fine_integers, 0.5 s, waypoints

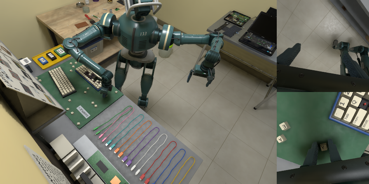R 418 -131 828, 2 -17 -98, -99 -10 0, 26. L 322 472 1069, 0 0 -100, 0 -100 0, 110. Base. Camera 1074 210 1825, -60 -8 -80, -24 97 8
41841,-13056,82819,22422,-20188,1981,2600,32180,47166,106863,31415,-3,-5,11000,0,0,0

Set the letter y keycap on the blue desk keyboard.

41848,-13042,82851,22279,-20362,1972,1120,32179,47169,106863,31416,-2,-3,11000,25,-35,-6
